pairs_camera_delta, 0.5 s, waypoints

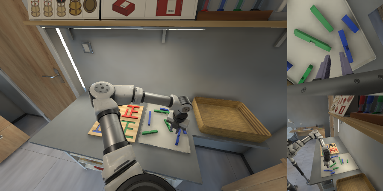R 191 218 599, 0 78 62, 83 35 -44, 24. Base. Head 3 38. Camera 599, 0 -79 -62

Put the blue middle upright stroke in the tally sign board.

position x=+32 y=+16 z=-7 rotation rx=+0.0 ry=-6.3 rz=-5.2 | base forward=+0 left=+0 turn_left=+0.0
